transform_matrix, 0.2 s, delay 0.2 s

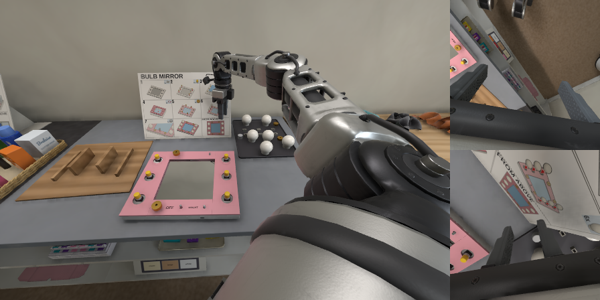R 528 -519 120, 0 0 -100, 37 -93 0, 37. L 293 200 396, 0 0 -100, 0 100 0, 110. Base. Head -48 39. Camera 98 -62 426, 52 -57 -63, -74 -68 0
right matrix: 0.930 0.366 0.000 0.528 0.366 -0.930 0.001 -0.519 0.001 -0.001 -1.000 0.120; gripper: 0.037
left matrix: -1.000 0.000 0.000 0.293 0.000 1.000 -0.002 0.200 0.000 -0.002 -1.000 0.396; gripper: 0.110
base: 0.000 0.000 0.000
head: -0.829 0.688

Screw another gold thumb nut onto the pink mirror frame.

right matrix: 0.931 0.366 0.001 0.527 0.366 -0.931 0.002 -0.521 0.002 -0.002 -1.000 0.119
left matrix: -1.000 0.000 0.000 0.292 0.000 1.000 -0.001 0.199 0.000 -0.001 -1.000 0.396
base: 0.000 0.000 -0.165
